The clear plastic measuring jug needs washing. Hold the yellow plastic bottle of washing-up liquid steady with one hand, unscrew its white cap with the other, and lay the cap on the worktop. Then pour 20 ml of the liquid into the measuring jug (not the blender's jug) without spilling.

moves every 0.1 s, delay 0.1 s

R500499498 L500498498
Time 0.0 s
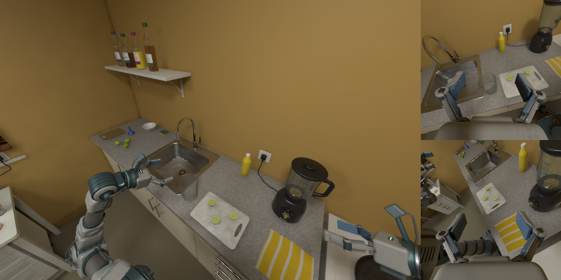C534 R590611299444553564583535543096e642638211 L452609354563538567565522427096e386658297

B500503500
B501510500
B503520500
L495501502 B505530500
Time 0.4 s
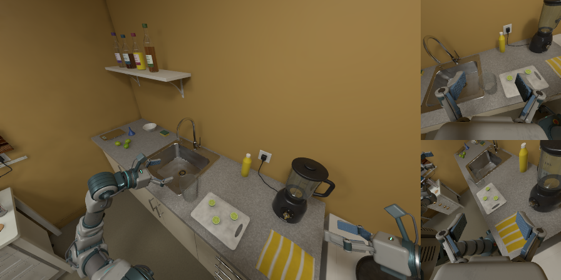C534 R589611299444553564583536543096e640638212 L452608354563538567565522427096e384658298

B506540500
B507548500
B507554500
B508559500
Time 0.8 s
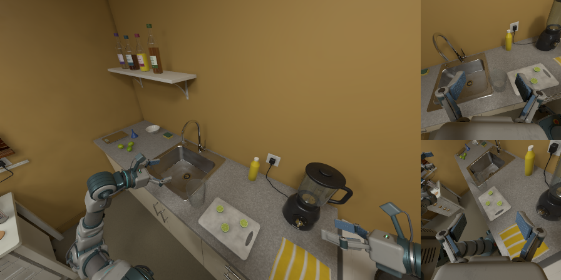C534 R587611300444553564583536543096e641638213 L450609355563538567565522427096e385660297

B509563500
B509565501
B509565501
B509564500
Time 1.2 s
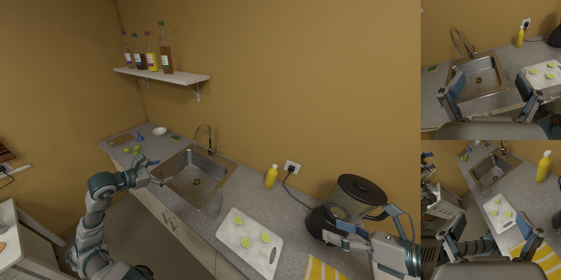C534 R589611299444553564583535543096e644638210 L451609355563538567565521427096e388659295

B509563500
B509560500
B508555500
B507548500
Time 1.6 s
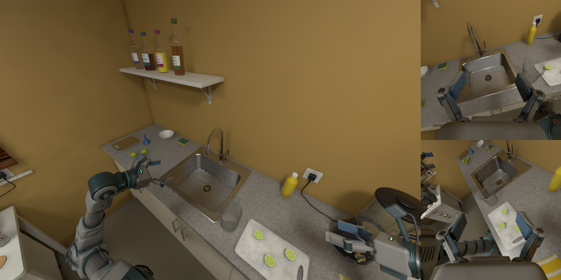C534 R590611298445553564583535543096e645638209 L453609354564538567565521427096e389658295

B506540501
B504531501
B503522500
B502512500
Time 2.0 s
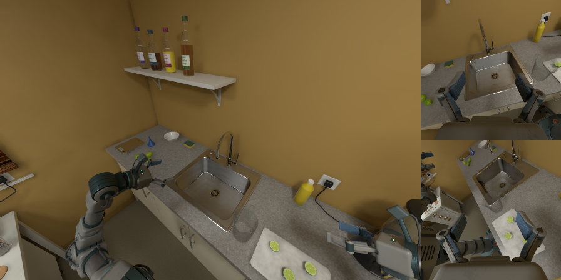C535 R592611297445554564583535543096e646638207 L454610353564538567565521427096e390657295

hold
hold
hold
hold
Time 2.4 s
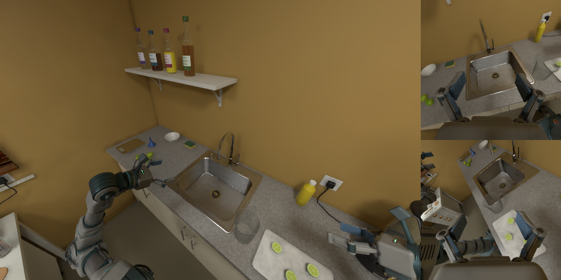C534 R592611297444553564583535543096e643638209 L454609353563538567565522427096e387657297

hold
hold
R500502504501501499500 L500504504501500500500 B500500500
R506508507502503499500 L507508506501501501500
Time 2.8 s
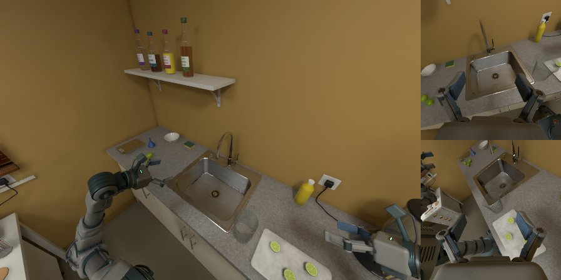C534 R590611299445553564583535543096e642638211 L452609354563538567565522427096e385658297

R514516513503504498500 L515514511502502503500
R521522519504506497500 L520520517504502504500
R526528525505508496500 L525526523505502504500
R529532529506509496500 L528530526505503504500
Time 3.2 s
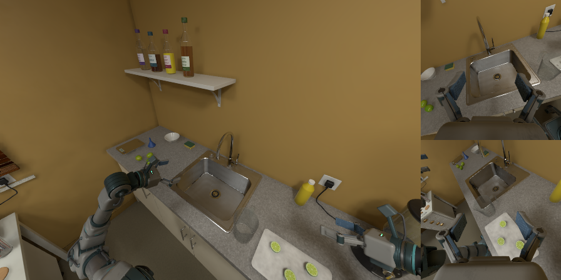C534 R596619306451552570587530538096e641642209 L460617362564538567562527426096e386660297

R529533530507510495500 L529532527505503505500
R529533530507510495500 L529533528505503505500
R529533529506510495500 L529533528506503505500e498486510
R529534530506510495500 L529532527506503505500
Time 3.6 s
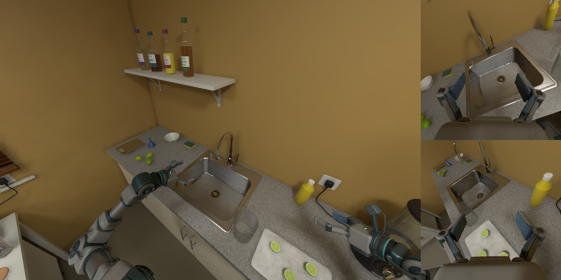C534 R609635320465547581594521528096e639649208 L472632375564539567556537426096e386659298

R529533530507510495500 L529531526505503505500
R529533530507510495500 L528529525506503505500
R529533530506510495500 L528525519507504507500
R529533530506510495500 L527518512508505508500
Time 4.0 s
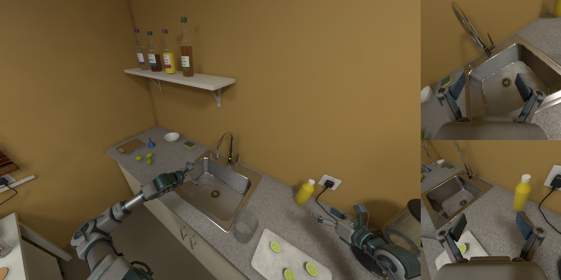C534 R621650334480541589598512517096e636657211 L484646387563539567549548427096e387651306

R529533529506511494500 L527510505510506510500
R529534529506511495500 L527504498511507511500
R527533528507510495500 L526500494511507512500
R524535527507509495500 L526499492512508512500
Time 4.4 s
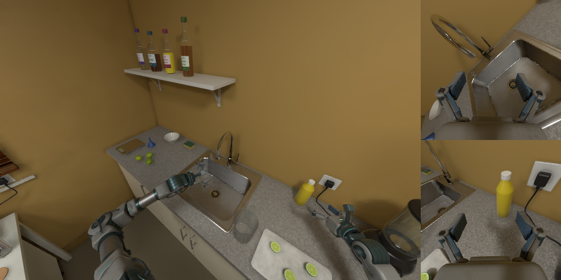C534 R633665348496534594600504503096e630666218 L496651389563539567533564431096e395654314

R519533523506507497500 L526498491512508512500
R513529519505505498500 L525497491511508513500
R507521512504503498500 L524496490511508513500
R503513506503501499500 L522496490510507511500
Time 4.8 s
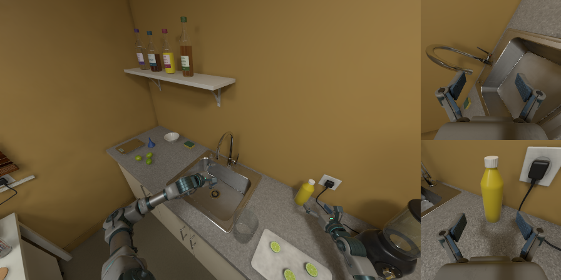C534 R640679358505526596600500495096e624673226 L507651386563541566511580441096e403657320

R502505502502501500500 L513497493506504507500
hold
hold
L499498499
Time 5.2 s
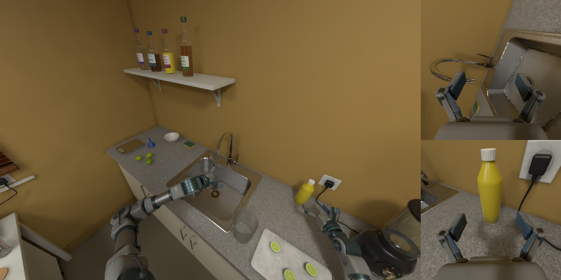C534 R640682359506524597600500494096e622674228 L512650385563542566500585447096e408658324

hold
R499499499
L500498498
L499497498
hold
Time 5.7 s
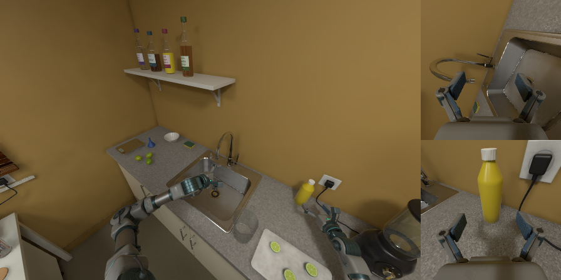C534 R640682359506524597600500494096e622674228 L512650385563542566500584446096e408658324

hold
hold
R500499504 L512497494505504505500
R501501511 L523496489509507511500
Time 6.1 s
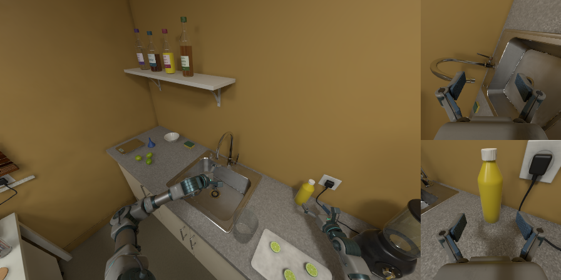C534 R640682360506524597600500494096e622674228 L512650384563542566499585447096e408657324

R502504521 L527496488510508513500
R504507529 L525496489510508513500
R503507532 L523496490510509513500
R502506531 L522496490510509513500
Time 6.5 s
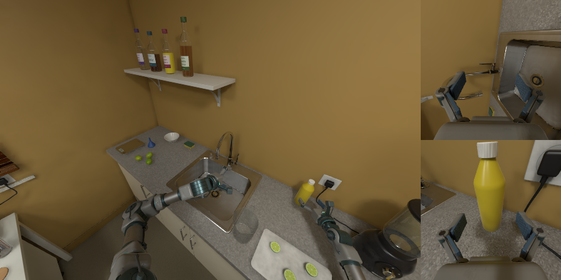C534 R641685371506524597600500494096e620671237 L524649380562545564476589462096e417658330

R502504526 L522495489509509513500
R501503521 L523495488509509513500
R501502514 L523495488509509513500
R500501507500500500460 L522496489509509513500
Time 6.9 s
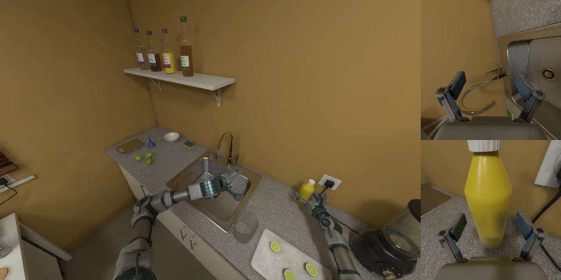C534 R642687382505524597600500494096e615666251 L534648376561549562453586479096e427655335

R499499502500500500460 L522496489508510513500
R499498499500500500460 L522495488508510513500
R500497497500501500462 L522495489508510513500
R499498497 L522495489507510513500
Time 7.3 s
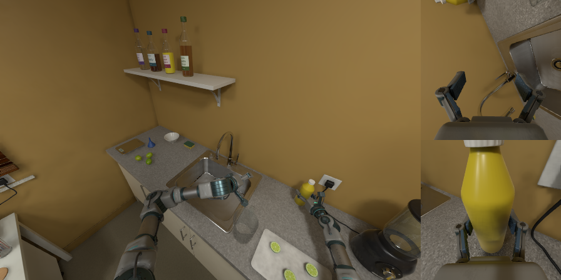C534 R642688384505524597600500495059e612666255 L544646372560554559435576497096e438651340

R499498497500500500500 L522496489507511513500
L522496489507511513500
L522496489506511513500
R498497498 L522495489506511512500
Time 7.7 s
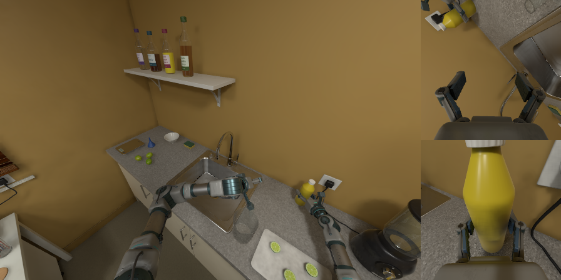C534 R642688384506524597600500494058e612666255 L554645368558560555422560516096e448645343

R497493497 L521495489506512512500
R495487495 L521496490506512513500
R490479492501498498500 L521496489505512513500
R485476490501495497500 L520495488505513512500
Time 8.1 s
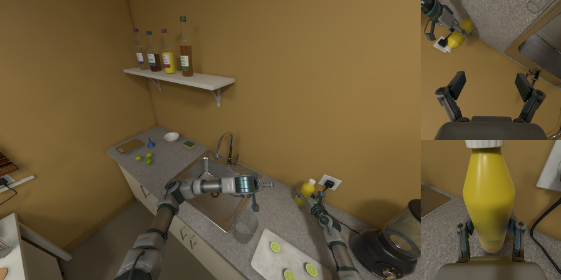C534 R641685382506524597600499494059e614665253 L564644363555567550416542535096e459638345

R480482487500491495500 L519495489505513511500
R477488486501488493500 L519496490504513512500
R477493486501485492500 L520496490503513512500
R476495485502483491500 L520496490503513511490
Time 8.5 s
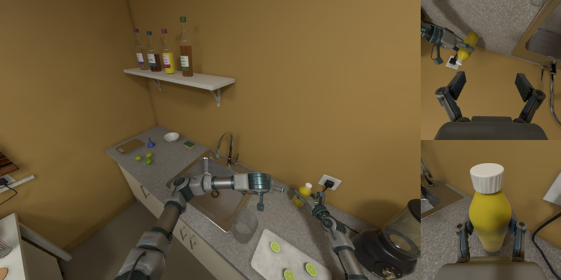C534 R633680378494523597599491509060e619665247 L573643359551574544419523554096e470631345

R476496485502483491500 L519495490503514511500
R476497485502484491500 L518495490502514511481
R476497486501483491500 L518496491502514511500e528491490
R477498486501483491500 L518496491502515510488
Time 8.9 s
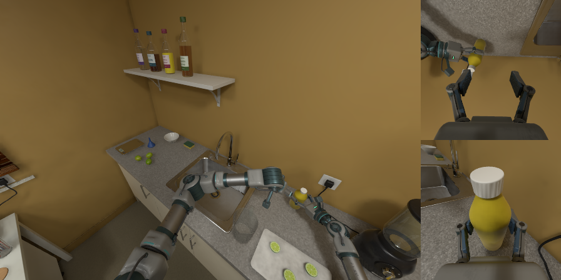C534 R624679371473523594592477532060e619668242 L582642356546581536430508571076e481624343

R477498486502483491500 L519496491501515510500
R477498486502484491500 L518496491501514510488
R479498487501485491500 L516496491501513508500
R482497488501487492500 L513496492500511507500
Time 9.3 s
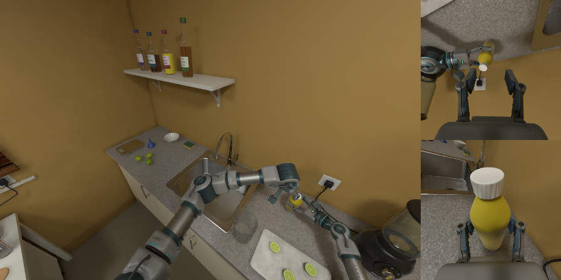C534 R614680365454526585577464553058e618670241 L592642352539588527448498585057e492620338

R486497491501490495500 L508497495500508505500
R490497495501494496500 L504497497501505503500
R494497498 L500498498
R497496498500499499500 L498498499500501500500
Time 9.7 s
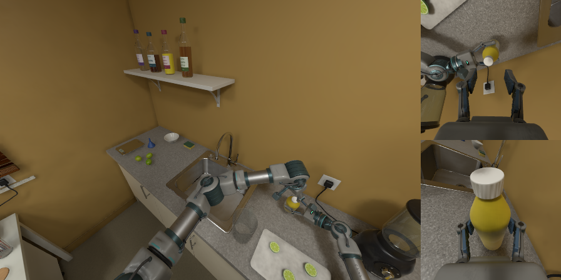C534 R609680362446529579567458561058e619669241 L595641350536591523457494590057e499616334

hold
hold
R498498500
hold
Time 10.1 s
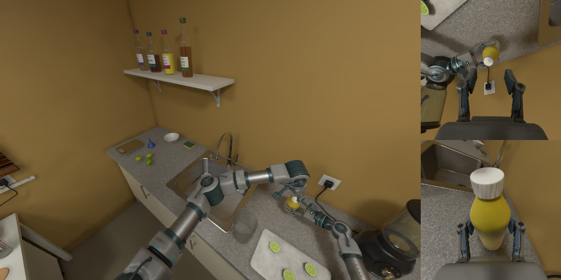C534 R609680362445529579567458562058e619669241 L595641350536591522458494591057e499616334

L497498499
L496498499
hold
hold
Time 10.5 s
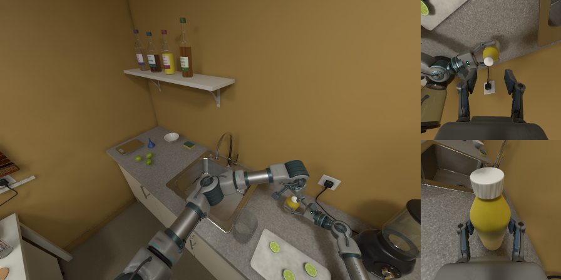C534 R609680362445529579567458562058e619669241 L595641350536591522458494591057e499616334

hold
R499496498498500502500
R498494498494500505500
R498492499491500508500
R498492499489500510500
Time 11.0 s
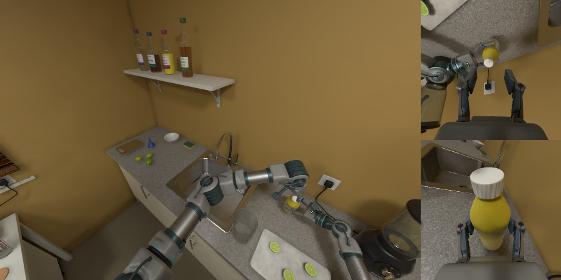C534 R609680362444530577568464564058e619667242 L595641350536591522458494591057e499616334

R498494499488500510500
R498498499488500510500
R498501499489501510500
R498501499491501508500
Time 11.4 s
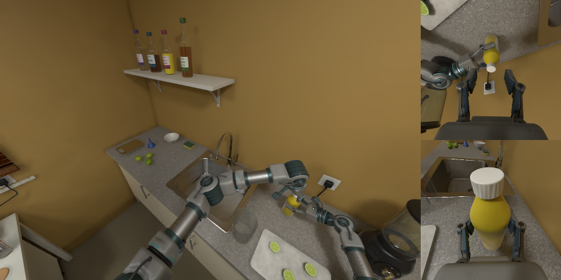C534 R609679362439535571572487568058e620663246 L595641350536591522458494591057e499616334

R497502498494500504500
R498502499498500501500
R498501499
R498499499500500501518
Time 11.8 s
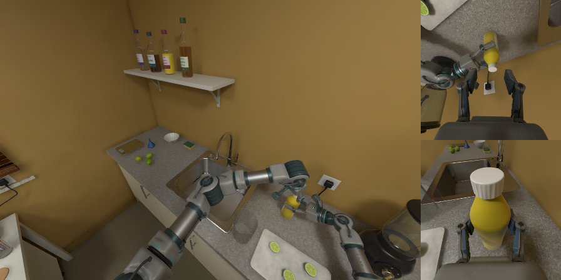C534 R609681362436537568573499568058e620662248 L595641350536591522458494591057e499616334

hold
hold
hold
R498500499
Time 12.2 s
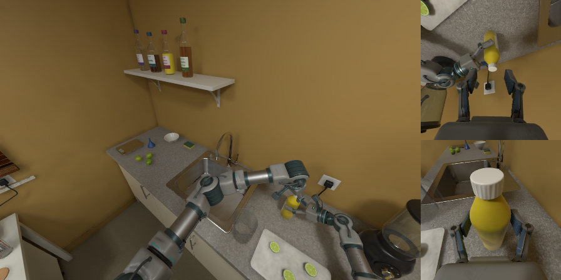C534 R609681362436536568573500569076e619662248 L595641350536591522458494591057e499616334

R498503499501500500500
R499506499503501502500
R499510498505502504500
R499514498505502505500
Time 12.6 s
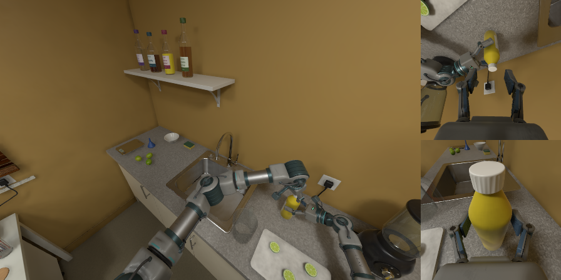C534 R609683362436534569573500568076e619664248 L595641350536591522458494591057e499616334

R499513499505501504500
R498508500504501502500
R498503499502501501500
hold
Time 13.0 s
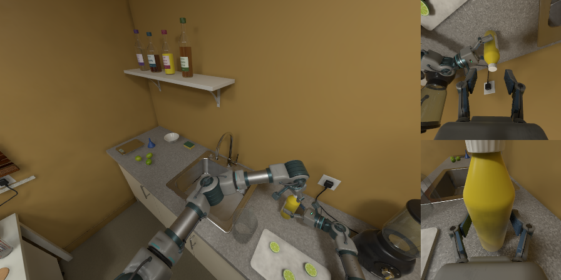C534 R609689362436525572575500567076e615668247 L595641350536591522458494591057e499616334

hold
R498498499500500500468
hold
hold
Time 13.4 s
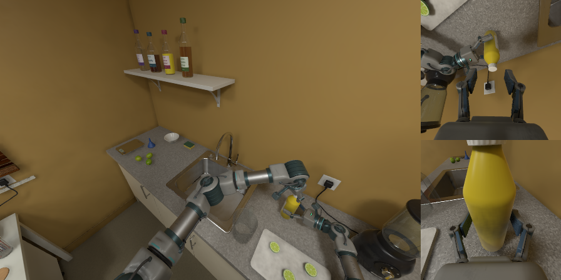C534 R609689362436524573575500566076e615669247 L595641350536591522458494591057e499616334

hold
hold
hold
hold
hold
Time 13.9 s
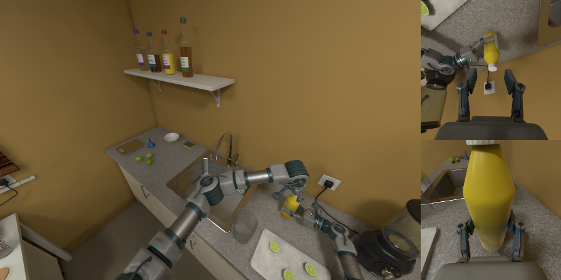C534 R609689362436524573575500566058e615669247 L595641350536591522458494591057e499616334

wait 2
R498497499
R498494499501500498500
R498491500502500496500
R499486500504500493500
R499483499507500489500
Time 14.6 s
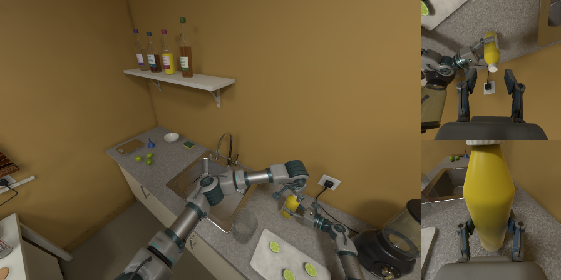C534 R609687362437525573575495566058e615669246 L595641350536591522458494591057e499616334

R498484499509500486500
R498486499509500486500
R499489499509500486500
R498491499508499487500
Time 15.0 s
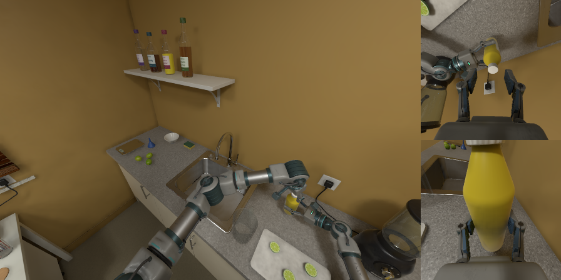C534 R609682362442528577571472564058e618668243 L595641350536591522458494591057e499616334

R498494499505499491500
R499495499503500495500
R498496499502500497500
R498497499
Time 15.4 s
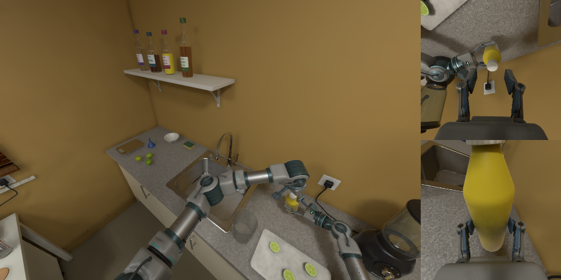C534 R609680362445529579567459562058e619669241 L595641350536591522458494591057e499616334

hold
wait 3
R498496499
R497495498
R497496498
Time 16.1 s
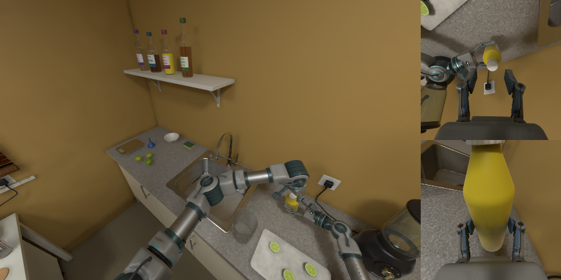C534 R609680362445529578567458562058e619668241 L595641350536591522458494591057e499616334

hold
hold
hold
L501505503500500500497
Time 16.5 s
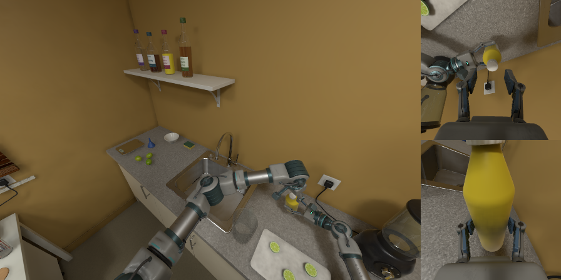C534 R609680362445529578567458562058e619668241 L595641350536591522458494591057e499616334

L506512506
L509517507500499500494
L509519507501499500494
L506515505501500500500
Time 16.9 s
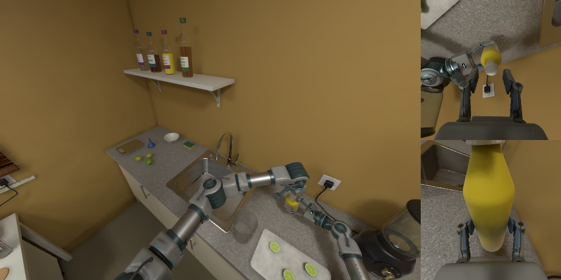C534 R609680362445529578567458562058e619668241 L599647353535591522457494590049e502618332

L502509502
L499503500
hold
hold
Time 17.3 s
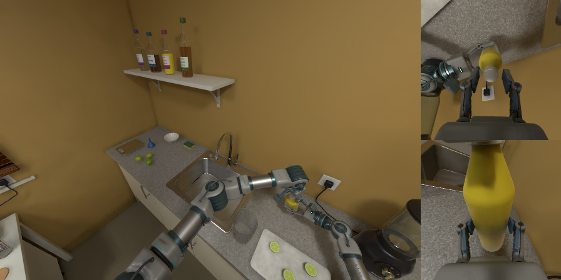C534 R609680362445529578567458562058e619668241 L600652355535591523458494590048e503620331

L498498499500500500460
L498498499500500500460
L498498499500500499460
R498497499 L497498499500500499465
hold
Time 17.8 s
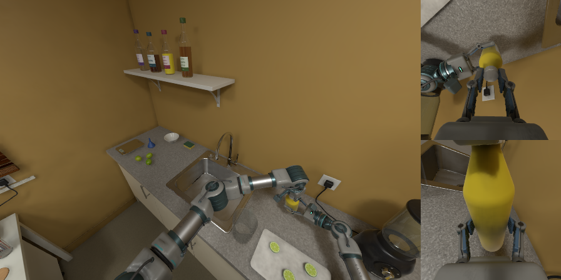C534 R609680362445529578567458562058e619669241 L600652355535591523458494590029e503620331

hold
L498498499499497499500
L498498499492480495500
L498498499484461490500
